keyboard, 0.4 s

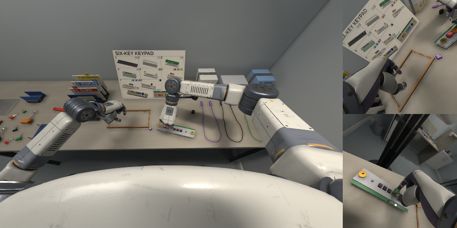R 1 567 278, 0 100 0, -25 0 -97, 3, tips 15 34 124, 16 60 125, 7 45 62, -10 43 56, -22 41 51. L -270 537 318, 0 100 0, -42 0 -91, 15, tips 15 -25 125, 15 -69 125, 6 -43 74, -10 -40 66, -22 -39 59. Base. Head 0 58. Camera 628, 0 85 53, 100 0 0

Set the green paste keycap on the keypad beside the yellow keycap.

R> d2 r1 s1 x3
